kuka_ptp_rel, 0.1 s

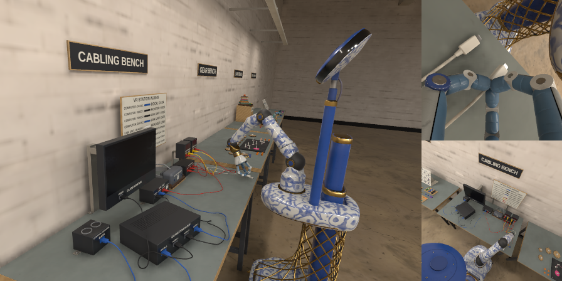R joints 28 41 2 99 -7 73 -126, 364 -178 36, -53 14 -84, -18 95 27, 2, tips 0 -10 132, 6 3 130, -8 5 132. Torso joints 529. Base. Camera 97 1527 702, 30 -92 -24, -95 -32 6

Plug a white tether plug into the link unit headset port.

PTP_REL {A1 0.01, A2 -0.22, A3 0.01, A4 0.23, A5 0.00, A6 -0.01, A7 0.00}
GRIP(0.0)
SET_thumb({thumb_x 0.0, thumb_y 1.0, thumb_z -0.9})
SET_index({index_x -2.0, index_y -1.2, index_z -1.8})
SET_middle({middle_x 2.1, middle_y -2.1, middle_z -1.8})
